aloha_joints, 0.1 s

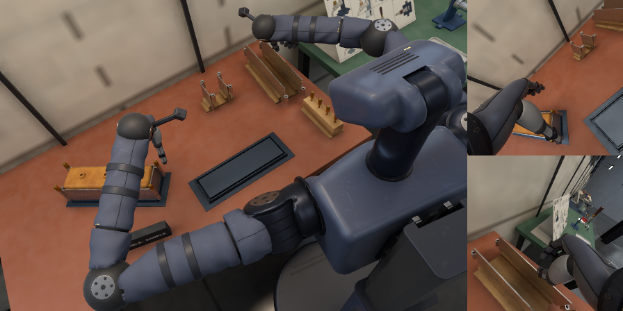R joints 96 6 -95 59 -127 102 -60, 701 -99 158, 24 -3 -97, 37 -92 12, 18, tips 15 31 124, 21 63 125, 4 65 125, -12 65 122, -27 68 109. L joints 44 93 -24 122 83 -74 32, 445 400 213, 0 0 -100, -100 0 0, 96, tips 15 12 123, 21 -106 124, 4 -106 125, -13 -107 122, -28 -104 102. Torso joints 681. Base. Camera -178 318 946, 55 -10 -83, -37 -92 -13
[0.773, 1.621, -0.428, 2.124, 1.453, -1.289, 0.556, 1.00, 0.015, 0.012, 0.123, 0.021, -0.106, 0.124, 0.004, -0.106, 0.125, -0.013, -0.107, 0.122, -0.028, -0.104, 0.102, 1.668, 0.099, -1.651, 1.027, -2.223, 1.774, -1.053, 0.19, 0.015, 0.031, 0.124, 0.021, 0.063, 0.125, 0.004, 0.065, 0.125, -0.012, 0.065, 0.122, -0.027, 0.068, 0.109, 0.681, 0.000, 0.000, 0.000]

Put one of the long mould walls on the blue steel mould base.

[0.774, 1.623, -0.427, 2.126, 1.454, -1.290, 0.557, 1.00, 0.015, 0.012, 0.123, 0.021, -0.106, 0.124, 0.004, -0.106, 0.125, -0.013, -0.107, 0.122, -0.028, -0.104, 0.102, 1.622, 0.041, -1.677, 0.902, -2.250, 1.750, -1.001, 0.22, 0.015, 0.029, 0.124, 0.021, 0.065, 0.125, 0.004, 0.065, 0.125, -0.012, 0.065, 0.122, -0.027, 0.067, 0.109, 0.681, 0.000, 0.000, 0.000]
